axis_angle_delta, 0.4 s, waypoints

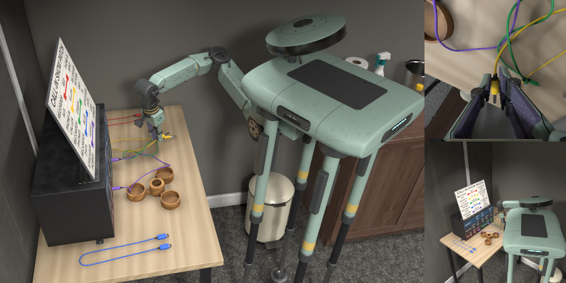R 569 264 103, 2 -16 -99, 100 9 1, 13. Base. Camera -557 1023 1154, 57 -54 -62, -67 -74 3

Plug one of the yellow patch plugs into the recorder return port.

position: -2.3 1.9 3.0; rotation: -0.01 0.00 1.00 38.8; gripper: 0.0
base: 0.0 0.0 0.0
